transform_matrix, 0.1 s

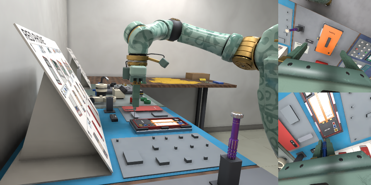R 560 -306 76, 0 -1 -100, 32 95 -1, 13. L 535 224 234, 0 0 -100, 0 100 0, 110. Base. Camera 807 268 221, -40 -90 -18, -91 40 5
right matrix: -0.947 0.322 -0.002 0.560 0.322 0.947 -0.007 -0.306 -0.001 -0.007 -1.000 0.076; gripper: 0.013
left matrix: -1.000 -0.001 -0.002 0.535 -0.001 1.000 0.000 0.224 0.002 0.000 -1.000 0.234; gripper: 0.110
base: 0.000 0.000 0.000

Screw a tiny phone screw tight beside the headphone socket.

right matrix: -0.946 0.325 -0.003 0.560 0.325 0.946 -0.003 -0.305 0.002 -0.003 -1.000 0.077; gripper: 0.000
left matrix: -1.000 -0.001 -0.001 0.535 -0.001 1.000 0.000 0.224 0.001 0.000 -1.000 0.234
